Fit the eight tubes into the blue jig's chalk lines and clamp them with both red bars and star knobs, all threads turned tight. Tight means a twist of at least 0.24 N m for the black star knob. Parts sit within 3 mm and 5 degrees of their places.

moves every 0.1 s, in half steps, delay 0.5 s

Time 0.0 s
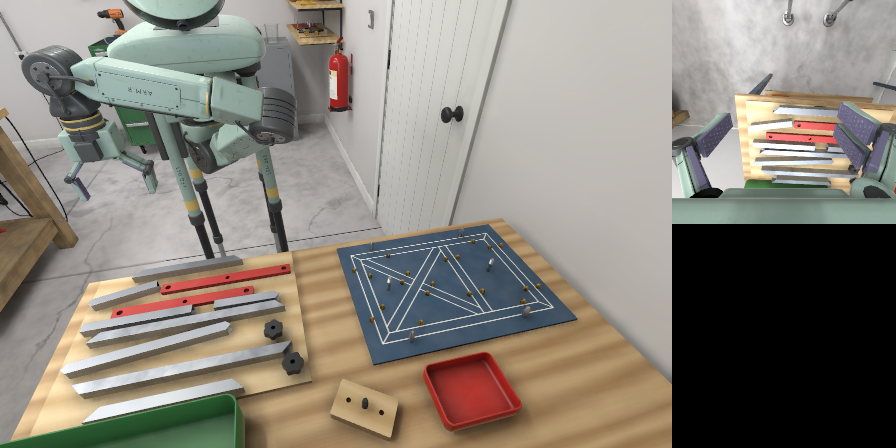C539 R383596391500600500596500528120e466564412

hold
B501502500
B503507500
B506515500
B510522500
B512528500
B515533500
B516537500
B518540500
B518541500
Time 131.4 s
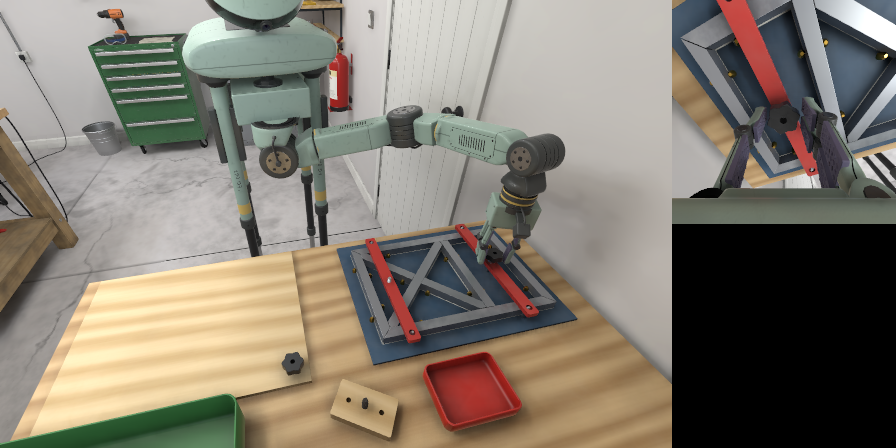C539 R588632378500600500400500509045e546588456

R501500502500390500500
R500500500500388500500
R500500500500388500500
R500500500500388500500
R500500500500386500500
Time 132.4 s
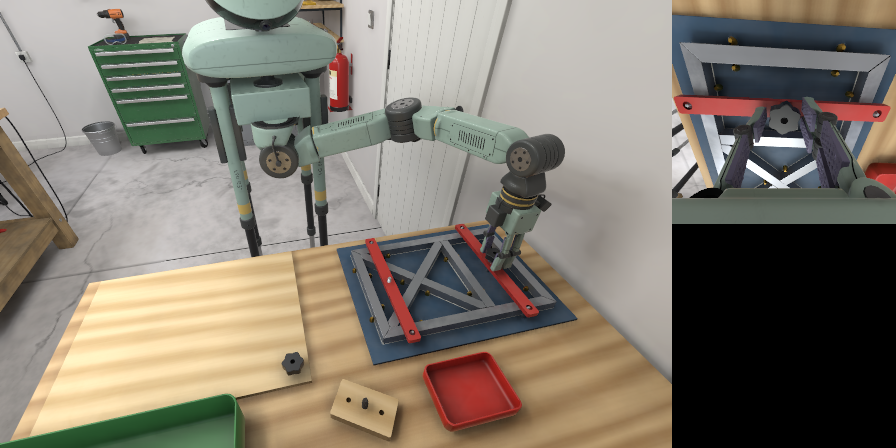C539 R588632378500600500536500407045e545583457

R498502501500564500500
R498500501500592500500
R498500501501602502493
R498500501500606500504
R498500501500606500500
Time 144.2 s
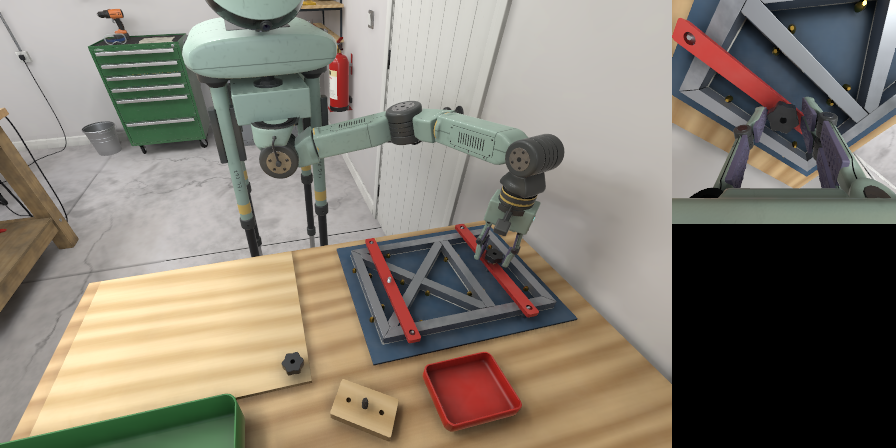C539 R588632378500600500415500552045e545585456

R500498500500386500500
R500500500500390500500
R500500500500390500500
R500500500500388500500
R500500500500386500500
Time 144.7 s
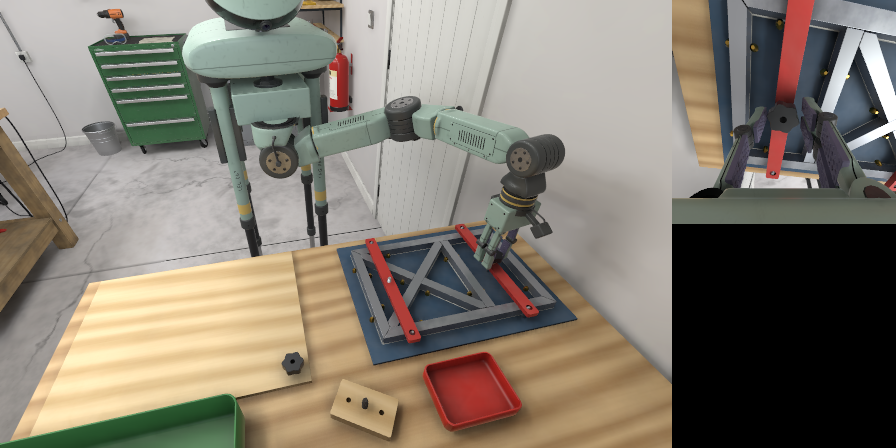C539 R588632378500600500411500455045e544582456

R500500500500388500500
R500500500500388500500
R500500500500390500500
R500500500500394500484
R500500500500424500500
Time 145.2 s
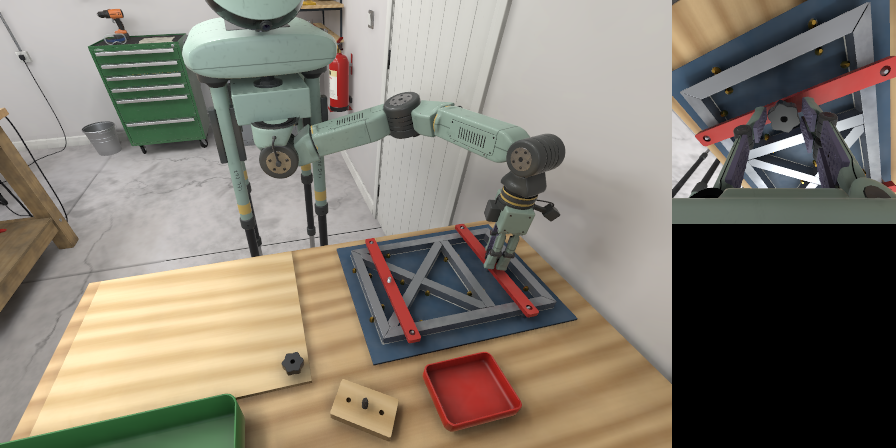C539 R588632378500600500493500400045e544580456

R500500500500462500500
R500500500500518500500
R498498501500566500500
R498498501500596500500
R498498501500610500493
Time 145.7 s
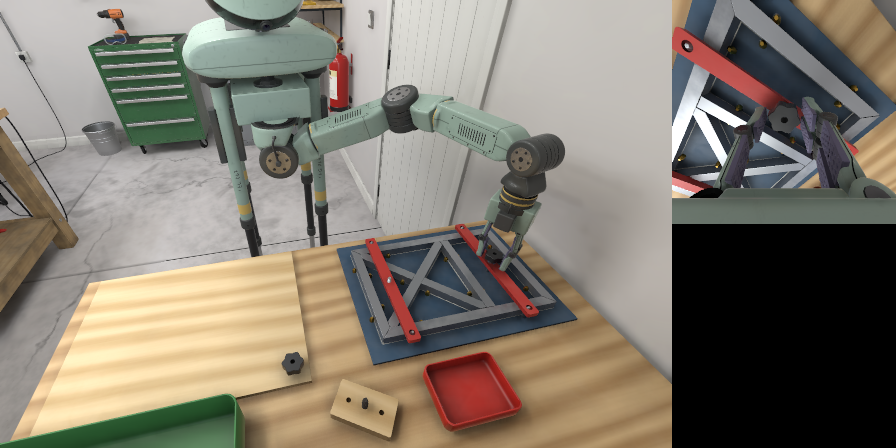C539 R588632378500600500580500440045e542576456

R498498501500616500504
R499498503500618500500
R498498501500618500500
R500498500500614500500
R500498500500614500500
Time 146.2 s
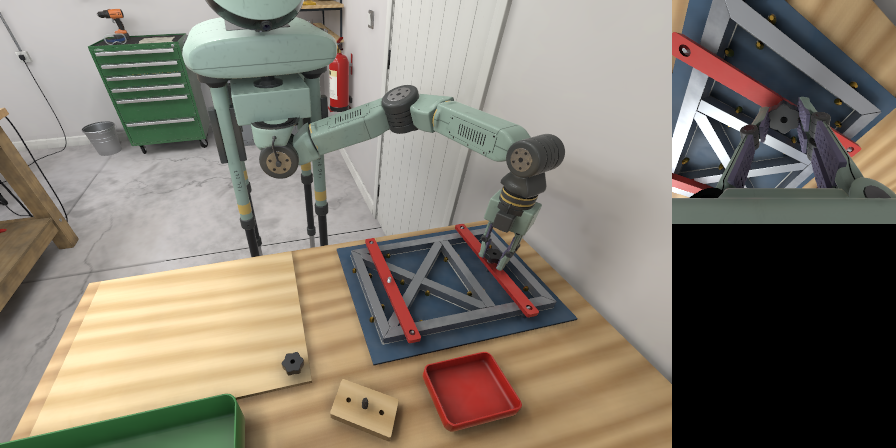C539 R588632378500600500564500423034e543577456

R500498500500616500500
R500498500500614500500
R500498500500616500500
R500498500500616500500
R500498500500614500500
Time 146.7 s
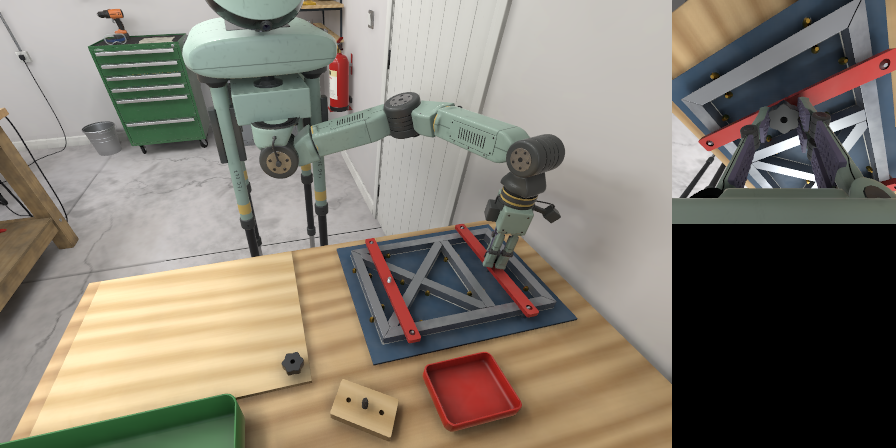C539 R588632378500600500466500406034e544581456

R500498500500614500500
R498498501500616500500
R498498501500616500500
R498498501500614500500
R498498501500616500500
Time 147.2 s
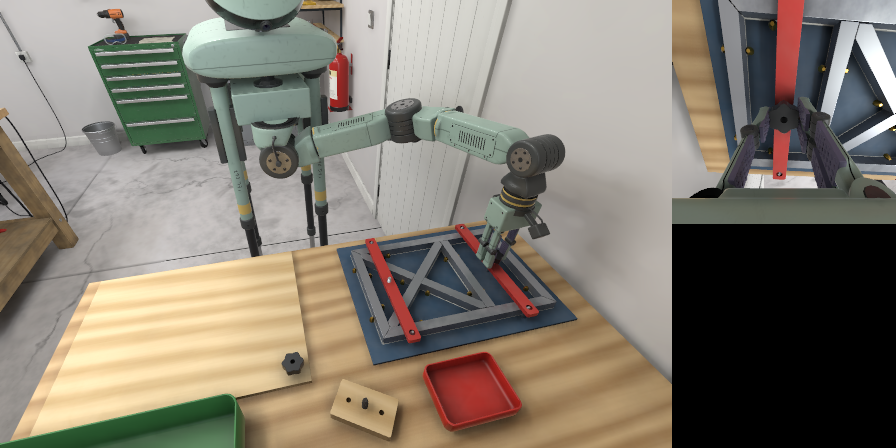C539 R588632378500600500402500483034e545584456

R498498501500614500500
R498498501500614500500
R498498501500614500500
R498498501500616500500
R498498501500612500500
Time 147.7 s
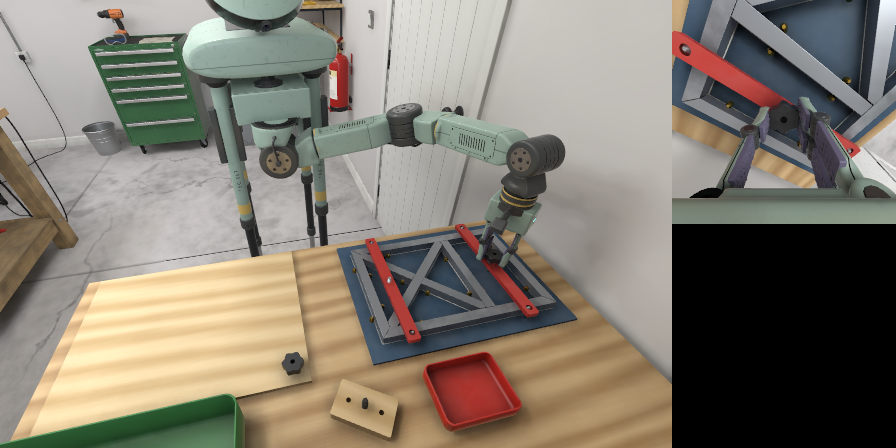C539 R589632378500600500435500576034e546587456

R498498501500606500500
R498496501500590500500
R498496501500554500500
R498496501500520500500
hold
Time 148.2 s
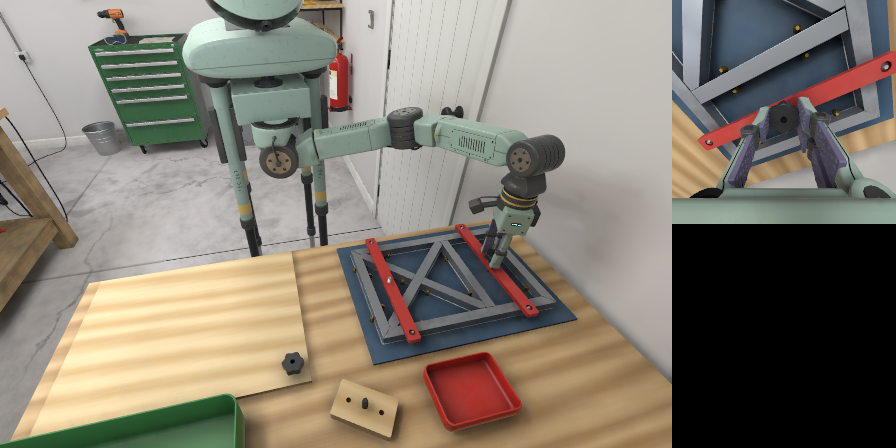C539 R589632378500600500532500595034e546589456

hold
R498496501500498500511
hold
hold
hold
